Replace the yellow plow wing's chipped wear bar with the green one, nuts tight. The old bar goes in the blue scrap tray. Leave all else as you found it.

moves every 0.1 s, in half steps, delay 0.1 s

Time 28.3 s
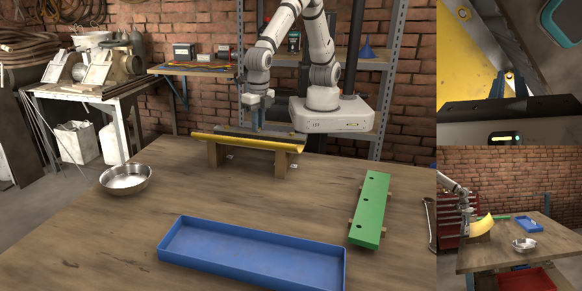C526 R530611513500600500562500578016e581507576

R502500496499382497500
R503500497499382497500
R503500499501382498500
R503500499500390500510
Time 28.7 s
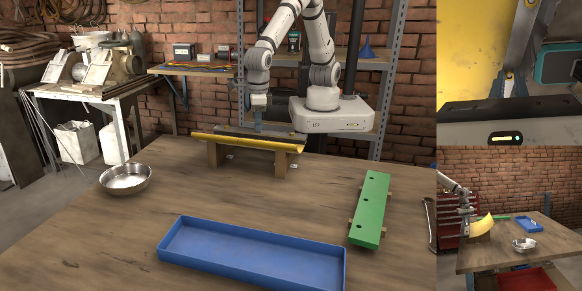C526 R530611512500600500483500599016e581507576

R503500499500428500509
R503500499500470500500
hold
R500498500500508500500
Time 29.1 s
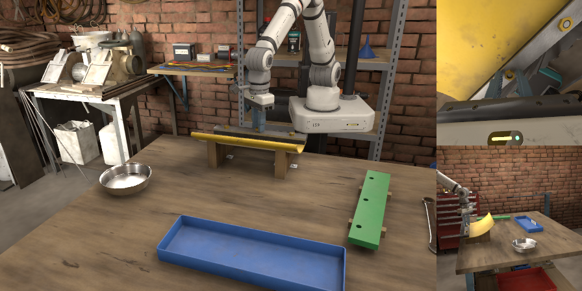C526 R530612512499600500453500588025e581507576

R499498502500544500500
R499500502500582500500
R500500500500602500500
R500500500500606500500
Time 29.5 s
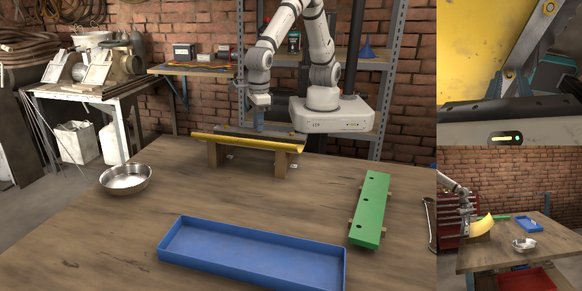C526 R530611512500600500499500600025e581507576

R500500500500606500500
R500500500500608500500
R500500500500608500500
R500498500500606500500
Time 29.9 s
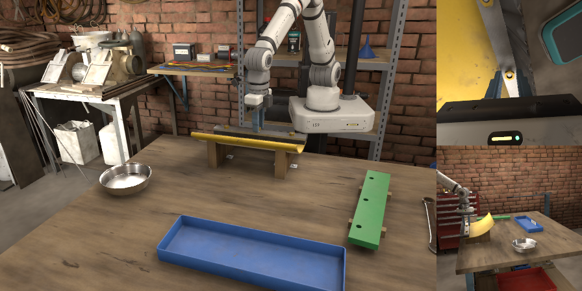C526 R530611512500600500568500573025e581507576

R500498500500606500500
R500500500500608500500
R500500500500608500500
R500500500502606501500
